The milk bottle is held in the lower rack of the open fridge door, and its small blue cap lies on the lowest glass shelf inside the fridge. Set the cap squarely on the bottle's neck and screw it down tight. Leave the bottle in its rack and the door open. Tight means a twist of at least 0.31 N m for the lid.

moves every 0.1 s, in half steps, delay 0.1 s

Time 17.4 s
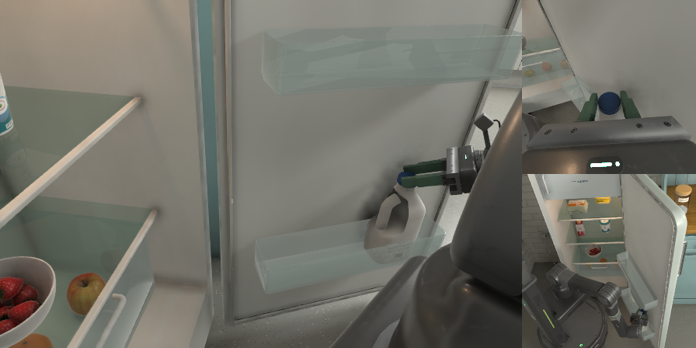C533 R579600409419542541545500589041e610492358

R498502502498558498500
R500502502498558500500
R500500502498558500500
R500502502498558498500
R502502502498558500500
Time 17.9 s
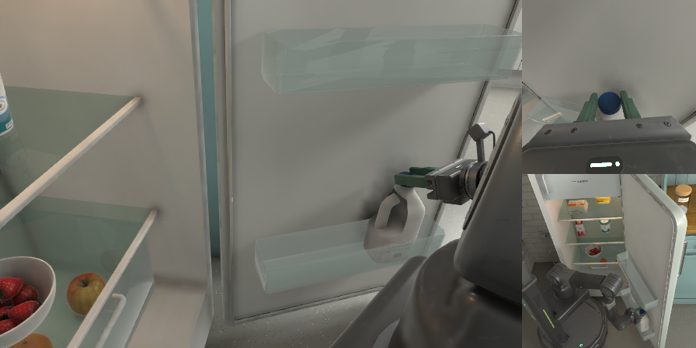C533 R579601410456542579587500549041e597486365

R502502500498558500500
R502502500498558500500
R502502500498558500500
R504500499498558500500
R504500499498558500500
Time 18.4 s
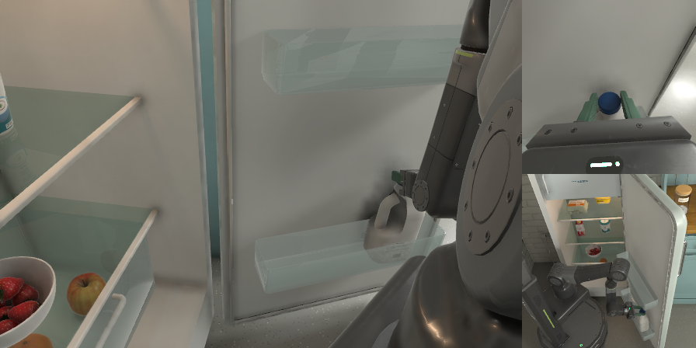C533 R581601410497542591600500503041e576487376

R504500499500558500500
R502500498500548500500
R500500498500534500500
R500500498500518500500
hold
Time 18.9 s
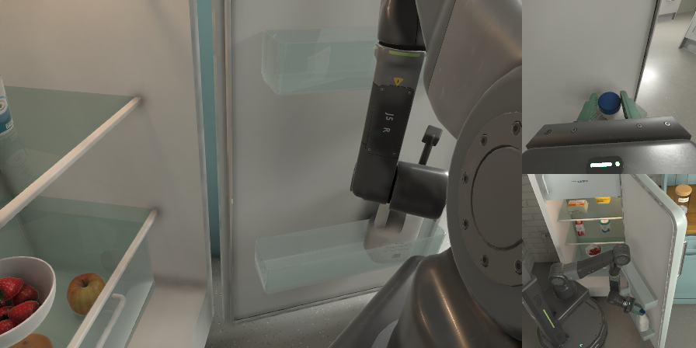C533 R582601410534542584592500462041e547486382

hold
R498500498500500500510
hold
hold
hold
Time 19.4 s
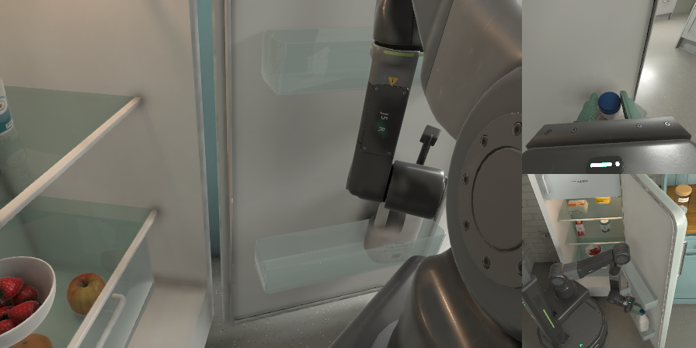C533 R581601410535542584592500462041e547486382

hold
hold
R500498500500498500500
R500498500500484500500
R498498500500468500500
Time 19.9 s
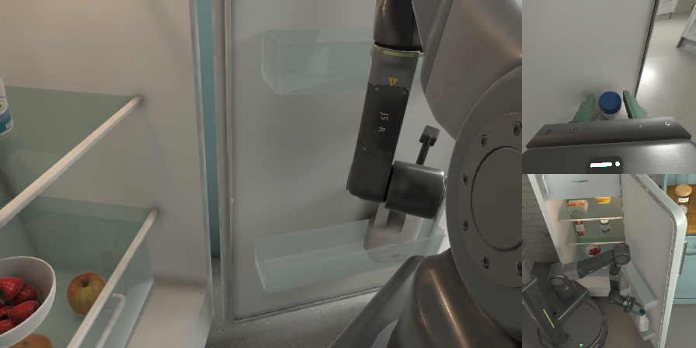C533 R581601410531543585594500466051e549487382

R496498499500448500500
R494498499500432500500
R493498497500426502500
R493496497500426502500
R493496495502426502500
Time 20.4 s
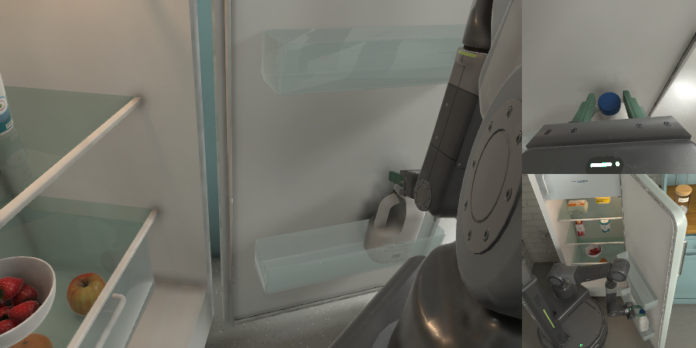C533 R580601411484543589599500517051e577486376

R493496495502426502500
R495498493500424500500
R497498492500422500500
R499498492502422500500
R499500492500424500500
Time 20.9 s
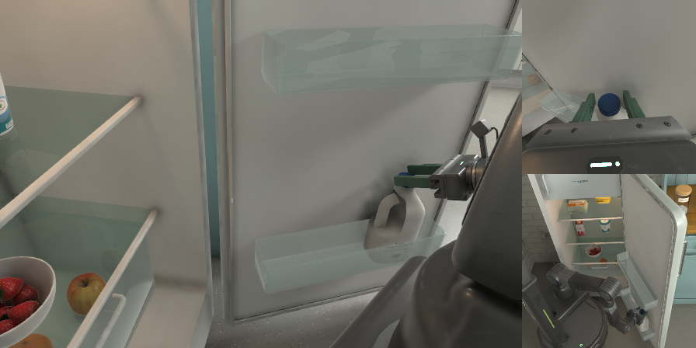C533 R578600410430542559564500576051e606487360

R500502490500436498500
R501500492500452498487
R499498496500472500500
hold
hold
